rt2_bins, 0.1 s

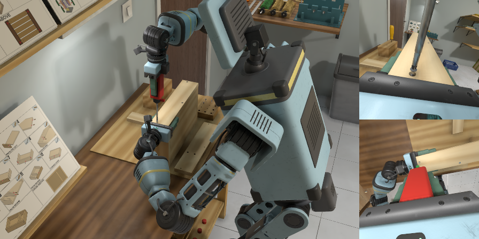R 434 70 369, 2 1 -100, 0 -100 -1, 42. L 424 7 197, 1 -100 0, -100 -1 0, 75. Base. Camera -193 1407 1281, 30 -76 -58, -93 -37 0

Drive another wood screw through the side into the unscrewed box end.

0 128 128 127 128 128 128 181 128 128 128 128 128 128 105 128 128 128
